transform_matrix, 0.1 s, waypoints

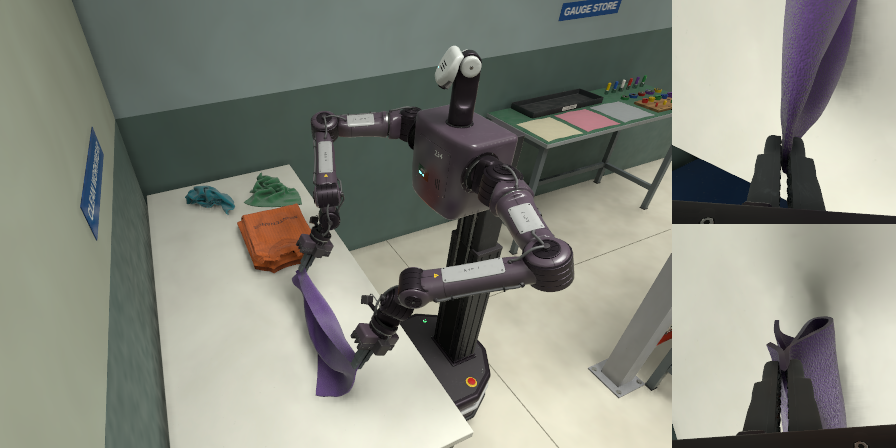R 553 -77 959, 49 0 -87, -87 0 -49, 5. L 550 346 978, 51 -1 -86, -86 1 -51, 5. Base. Camera 831 936 1921, -30 -74 -60, -92 39 -3
right matrix: -0.004 -0.872 0.490 0.553 -1.000 0.004 -0.001 -0.077 0.000 -0.490 -0.872 0.959; gripper: 0.005
left matrix: -0.008 -0.862 0.507 0.550 -1.000 0.006 -0.005 0.346 0.001 -0.507 -0.862 0.978; gripper: 0.005
base: 0.000 0.000 0.000

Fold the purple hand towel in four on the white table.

right matrix: -0.004 -0.911 0.413 0.521 -1.000 0.002 -0.004 -0.075 0.002 -0.413 -0.911 0.899; gripper: 0.003
left matrix: -0.002 -0.846 0.533 0.505 -1.000 0.004 0.003 0.344 -0.005 -0.533 -0.846 0.938; gripper: 0.003
